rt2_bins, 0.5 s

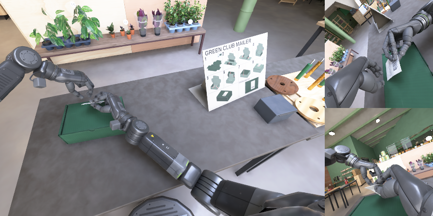R 522 186 155, 37 90 -22, 83 -21 51, 0, tips 15 41 124, 24 49 125, 6 57 125, -10 43 56, -22 42 51. L 587 236 141, 0 0 -100, -39 92 0, 14, tips 15 -32 124, 24 -61 125, 6 -61 125, -10 -40 66, -22 -39 60. Base. Head -10 48. Camera 91 -11 596, 63 -12 -77, -17 -98 1

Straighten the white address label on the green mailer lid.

0 119 128 111 126 157 128 255 128 128 128 128 128 128 128 128 128 128 128 128 128 128 128 119 103 103 128 128 128 218 128 128 128 128 128 128 128 128 128 128 128 128 128 128 128 128 128 128 128 128
